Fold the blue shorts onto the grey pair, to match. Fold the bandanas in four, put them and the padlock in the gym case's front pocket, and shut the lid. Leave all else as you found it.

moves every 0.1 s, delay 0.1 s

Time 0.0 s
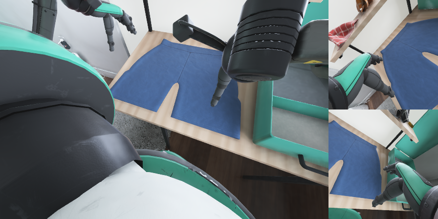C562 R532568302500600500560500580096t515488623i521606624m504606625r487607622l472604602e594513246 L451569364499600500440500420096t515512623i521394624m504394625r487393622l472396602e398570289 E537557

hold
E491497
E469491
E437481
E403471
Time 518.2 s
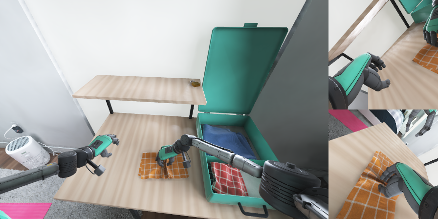C539 R500664337499600501400499504019t516532623i521565624m504567625r487566622l472568609e569581278 L432633342504593537464536414040t515481624i521426625m504425625r487426622l472423609e373557247 E506537

R502505499t499487502i500507501m500505501
Rt499487502i500506501m500504501
Rt499487502
R502505499t500495501i500499500m500499500r500498500l500498500
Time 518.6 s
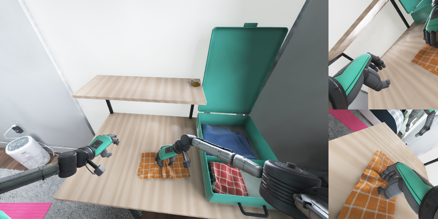C539 R500664337499600501400499504032t515525624i521572625m504572625r487572622l472574609e569581278 L432633342504593537464536414040t515481624i521426625m504425625r487426622l472423609e373557247 E506537

R502504499t500504500r500495500l500495500
Rt501511498i500494499m500497499
Rt501518496i500491498m500496499
Rm500496499r500498500
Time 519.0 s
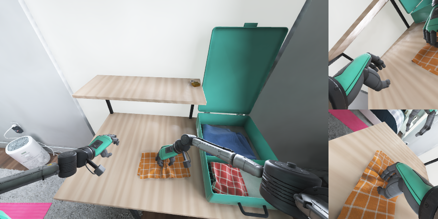C539 R501664337500600501400500503026t515529623i521569625m504570625r487568622l472569609e569581278 L432633342504593537464536414040t515481624i521426625m504425625r487426622l472423609e372557247 E506537

R500504498t501507498r500498500l500498500
Rt500498501i500499501r500497500l500497500
Rt500495502i500501501m500500501
Rt500494502i500502501r500498500
Rm500500501r500498500l501498500
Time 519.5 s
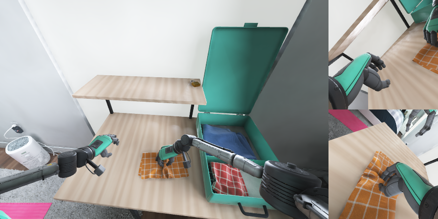C539 R501665336499600501400499504014t516536622i521564624m504567624r487564622l472566609e569581278 L432633342504593537464536414040t515481624i521426625m504425625r487426622l472423609e372557247 E506537

R501504499t499496502
Rt499495502
Ri500502501l500499500
Rr500499500
hold
R502504499t499495501r500501500l500501500
Ri500499500m500498500l500502500
Rt500499500i501500500m500500501r500500499l500499500
R502504499t500506498i500497499m500499499r500499500l500499500
Rt501512496i500494498m500498499
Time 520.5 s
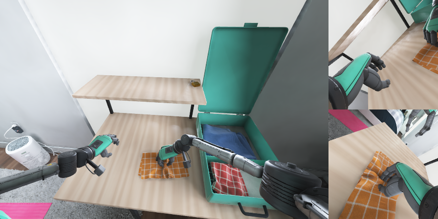C539 R501664336499600501400499503016t515534623i521565625m504566625r487563622l473565609e569581278 L432633342504593537464536414040t515481624i521426625m504425625r487426622l472423609e373557247 E506537

R502504499t502516495i499492498m500496499
Rt502519492i499489497m500495499
Rt502517493i500490497m500495499r500499500l500499500
R502504499i500489497m500495499
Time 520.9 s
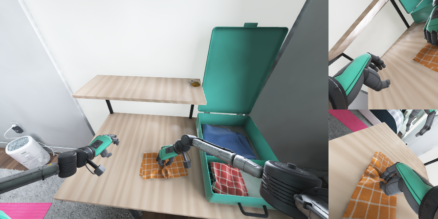C539 R501665336499600501400499503003t517544620i520561624m504564624r487562622l473564609e569581278 L432633342504593537464536414040t515481624i521426625m504425625r487426622l472423609e372557247 E506537

Rt501515493m500495498r500498500l500498500
Rt501515493i499488496m500494498
Rr500498500l500498500
Rt501516492
Ri500487496m501494498
hold
R502504499
Rm500493498r500499500
Rl500499500
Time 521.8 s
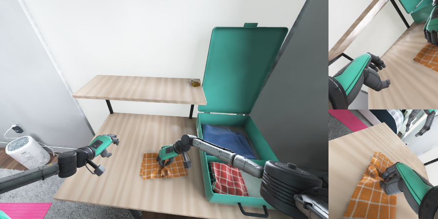C539 R501664336499600501400499503001t517546620i521561624m504563624r487559622l473561609e570581278 L432633342504593537464536414040t515481624i521426625m504425625r487426622l472423609e373557247 E506537

Rt501517492
hold
Ri500486496r500499500
hold
Ri499486495m500493497
Rt501518492r500499500l500499500
R502504499t501518491i499486495
R502503499
R502499499
R502494499
R501487500m501493498
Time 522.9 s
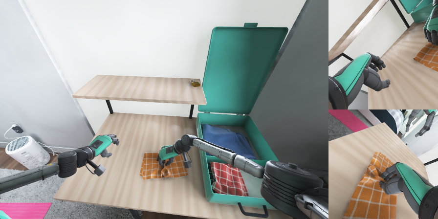C539 R501664336499600501400499503000t517546621i521561625m503561624r487557622l472559609e570581278 L432633342504593537464536414040t515481624i521426625m504425625r487426622l472423609e373557247 E506537

R500481500
R500477499
R500476499t502518491i499485494r500499500l500499500
R500475499499499500500
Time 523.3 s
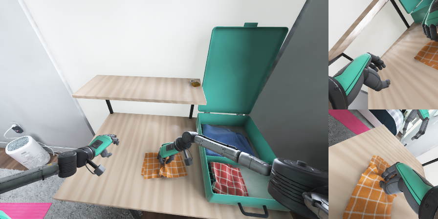C539 R502657336500600501400500503000t517546621i521561625m504560625r487557622l472559609e574578278 L432633342504593537464536414040t515481624i521426625m504425625r487426622l472423609e372557247 E506537

R500476499
R500475499
R500475499500499499500e509487505
R500475499
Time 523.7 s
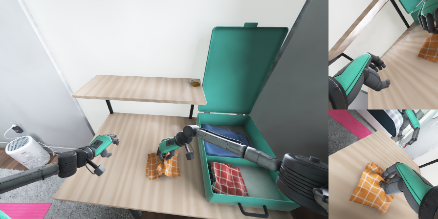C539 R501647335500600500400500503000t517546621i520561625m504560625r487556622l472558609e579575279 L432633342504593537464536414040t515481624i521426625m504425625r487426622l472423609e372557246 E506537

R500476499499498500500
R500476498
R501475498499499500500
R503475498
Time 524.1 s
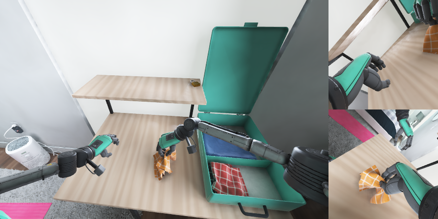C539 R501637335500600500400500500000t517546621i520561625m504560625r487556622l472558609e582570280 L432633342504593537464536414040t515481624i521426625m504425625r487426622l472423609e372557246 E506537

R503476497
R506477496
R508478495
R510479494500501499500e514488498
